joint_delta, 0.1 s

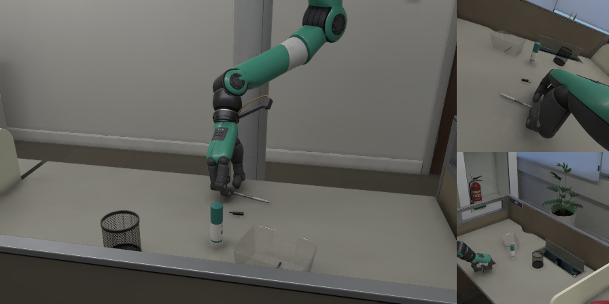R joints 95 -15 90 32 -49 -34, 162 -371 7, 21 8 -97, 31 -95 -1, 5, tips 24 40 133, 27 77 135, 9 54 93. Camera 831 -1053 525, -65 65 -40, 70 71 1

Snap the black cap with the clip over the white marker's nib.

R506507482504507487501t500500500i500500500m500500500
